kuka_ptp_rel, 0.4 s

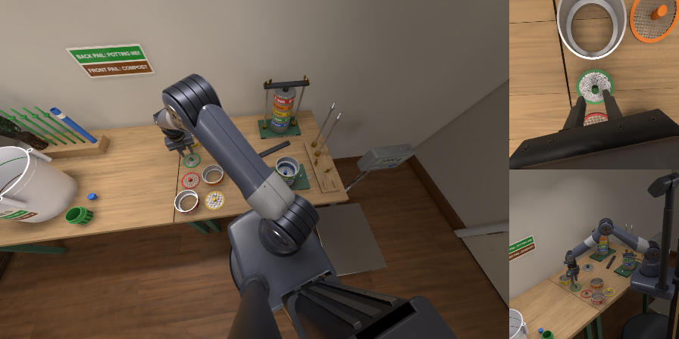R joints -26 62 62 0 56 27, 571 250 866, 0 -1 -100, -2 -100 1, 34. Torso joints 547. Base. Head -23 61. Camera 3 129 1555, 45 -19 -87, -38 -92 0

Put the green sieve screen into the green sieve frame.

PTP_REL {A1 -0.01, A2 0.53, A3 -0.07, A4 0.00, A5 -0.46, A6 0.01}
